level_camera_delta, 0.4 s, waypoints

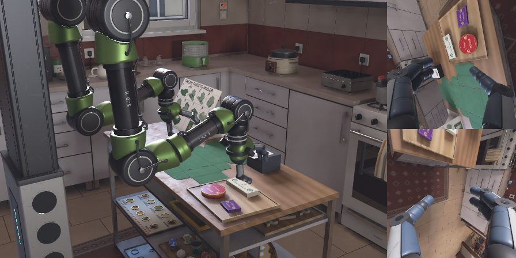R 196 565 1297, 49 75 46, 53 -67 52, 70, tips 0 -44 145, 12 43 147, -12 43 147. L -19 564 1645, 64 77 0, -77 64 0, 70, tips 0 44 146, 12 -43 147, -12 -43 147. Base. Camera 1631, 0 32 95, 100 0 0

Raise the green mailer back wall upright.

R500500501500500500501t500500500i500501500m500501500 L500500501499499501501t500500500i500499500m500499500 B497520487
